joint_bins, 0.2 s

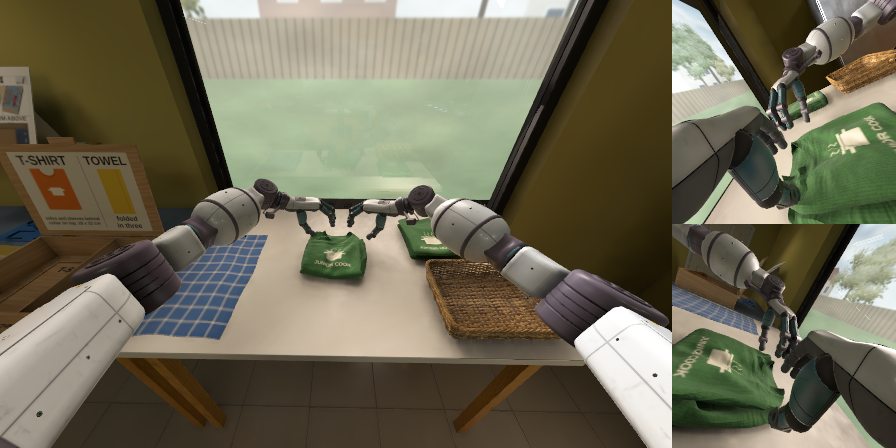R joints 92 32 -61 63 114 -50 -56, 930 -95 71, 10 40 -91, 44 80 41, 65, tips 21 15 153, 30 101 155, 6 101 155. L joints 99 23 -69 45 127 -61 -74, 950 56 66, 4 -41 -91, -25 88 -41, 66, tips 21 -14 153, 30 -100 155, 6 -101 155. Torso joints 413. Base. Head 0 35. Camera 233 0 581, 82 0 -57, 0 -100 0

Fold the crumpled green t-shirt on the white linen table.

122 134 133 140 132 130 113 141 128 128 128 128 128 128 128 128 128 124 134 135 136 132 125 116 139 128 128 128 128 128 128 128 128 128 128 128 128 128 128 128
